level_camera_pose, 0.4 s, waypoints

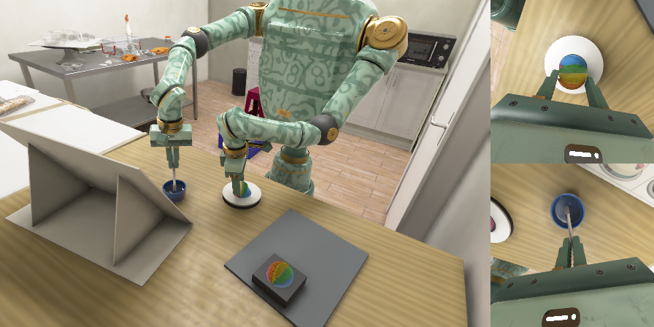R -181 461 697, -1 100 4, -98 -1 -20, 6. L 17 503 670, 11 99 12, -15 13 -98, 52. Base. Camera 554, 4 54 84, 100 -7 0
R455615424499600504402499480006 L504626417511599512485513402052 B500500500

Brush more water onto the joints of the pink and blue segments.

R461611430515599496402514487000 L504626418510599511484512402051
